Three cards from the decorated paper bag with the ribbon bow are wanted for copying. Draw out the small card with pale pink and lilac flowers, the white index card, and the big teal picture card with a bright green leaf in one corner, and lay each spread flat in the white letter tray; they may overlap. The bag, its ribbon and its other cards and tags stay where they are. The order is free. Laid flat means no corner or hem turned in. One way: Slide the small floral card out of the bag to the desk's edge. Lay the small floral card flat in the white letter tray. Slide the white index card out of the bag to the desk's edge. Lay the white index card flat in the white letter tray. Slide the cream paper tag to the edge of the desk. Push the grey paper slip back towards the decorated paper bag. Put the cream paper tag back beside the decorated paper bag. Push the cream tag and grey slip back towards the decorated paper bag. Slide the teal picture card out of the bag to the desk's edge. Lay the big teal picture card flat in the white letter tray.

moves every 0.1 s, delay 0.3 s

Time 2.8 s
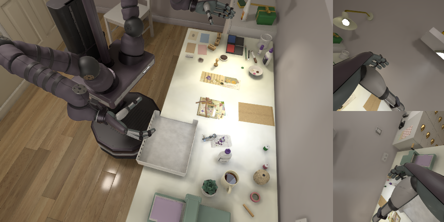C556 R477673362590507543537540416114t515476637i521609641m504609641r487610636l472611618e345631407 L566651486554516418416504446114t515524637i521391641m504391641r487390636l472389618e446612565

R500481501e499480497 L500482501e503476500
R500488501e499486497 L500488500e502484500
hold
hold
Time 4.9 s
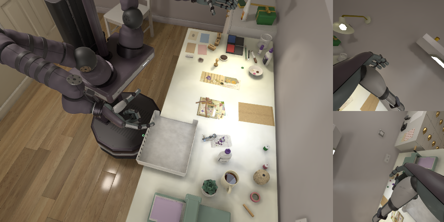C556 R477663362590508543537540416082t515475637i515609641m506535580r492532571l478532563e345619406 L566640486554516418416504446114t515524637i521391641m504391641r487390636l472389618e447599565

R511510503488497508500
R513511503487497509500
R515513504485496510500
R517515504482495511500
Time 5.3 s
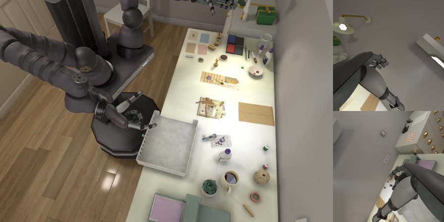C556 R479665362588517544536534413082t515475637i515609641m506535580r492532571l478532563e348617406 L566640486554516418416504446114t515524637i521391641m504391641r487390636l472389618e447599565

R518517505480494512500
R519519505478493513500
R520521506477492514500
R521522506475491514500
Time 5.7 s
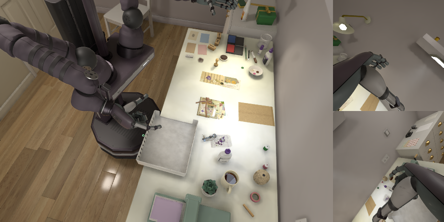C556 R484671363583535543537523410082t515475637i515609641m506535580r492532571l478532563e356611406 L566640486554516418416504446114t515524637i521391641m504391641r487390636l472389618e447599565

R522523506474489515500
R522525507472488515500
R523526508471486516500
R524528509470485516500
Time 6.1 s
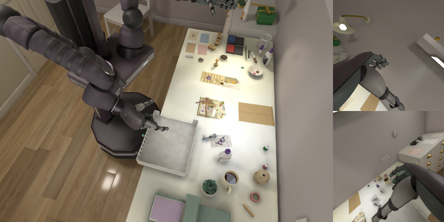C556 R490679364572558538543506410082t515475637i515609641m506535580r492532571l478532563e368603407 L566640486554516418416504446114t515524637i521391641m504391641r487390636l472389618e447599565

R525529510470483517500
R525531511469481517500
R525532512469480517500
R525533513469478516500
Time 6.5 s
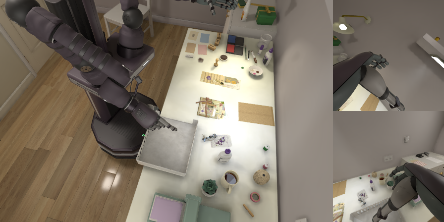C556 R497689366553581526558487420082t515475637i515609641m506535580r492532571l478532563e386597410 L566640486554516418416504446114t515524637i521391641m504391641r487390636l472389618e447599565

R525534514469476516500
R526535516469474516500
R528535517468472515500
R533535519468468514500
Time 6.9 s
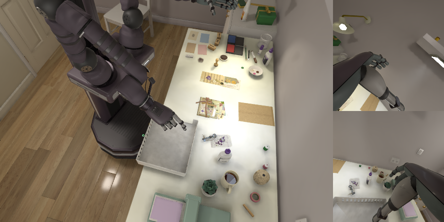C556 R504701368531595504578477442082t515475637i515609641m506535580r492532571l478532563e407593415 L566640486554516418416504446114t515524637i521391641m504391641r487390636l472389618e447599565

R540535522468464513500e566519528
R549536527469459511500e565525525
R556537534471455509500e562529520
R559537541476453506500e554531510
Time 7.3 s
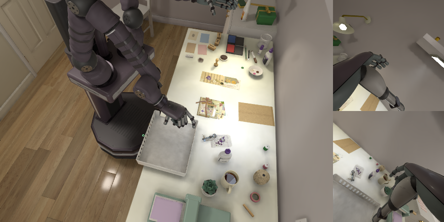C556 R514712372516596477596479480082t515475637i515609641m506535580r492532571l478532563e428596423 L566640486554516418416504446114t515524637i521391641m504391641r487390636l472389618e447599565

R557537547481453503500e546531501 L498499500
R551535551486455501500e539530495
R545533553491458500500e532529490
R538530554494460499500e527527487
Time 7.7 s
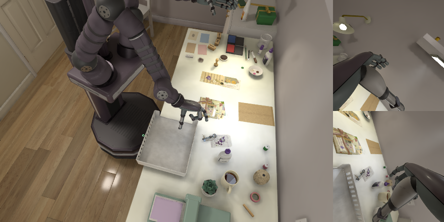C556 R533724381522587457594493534082t515475637i515609641m506535580r492532571l478532563e449604430 L567640486554516418416504446114t515524637i521391641m504391641r487390636l472389618e447599565

R531528553496463499500
R525525552498465498500
R519522549499467498500
R514519546500469498500e514522481
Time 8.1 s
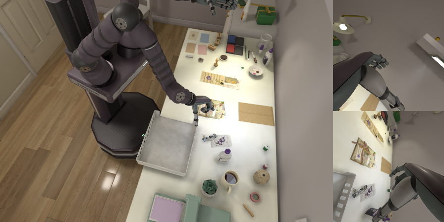C556 R549735399541583462567501574082t515475637i515609641m506535580r492532571l478532563e461614428 L566640486554516418416504446114t515524637i521391641m504391641r487390636l472389618e447599565

R509517542501471498500e512521481
R505515538501474498500e510520481
R502513534501476498500e509519483
R499511531501478498500e507517484
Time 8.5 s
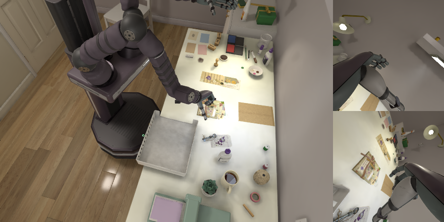C556 R557743416554581478535502594082t515475637i515609641m506535580r492532571l478532563e467622424 L566640486554516418416504446114t515524637i521391641m504391641r487390636l472389618e447599565

R498509527501480498500e506516485
R496508524502482498500e505514487
R496507519501485499500e505514488
R495506517501487499500e504512490
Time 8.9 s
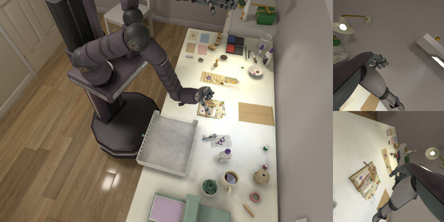C556 R559747427559581492512501599082t515475637i515609641m506535580r492532571l478532563e470628418 L566640486554516417416504446114t515524637i521391641m504391641r487390636l472389618e447599565

R496505513501489499500e503510491
R496504511501490499500e503509493
R496503508501492499500e502507494
R497501506
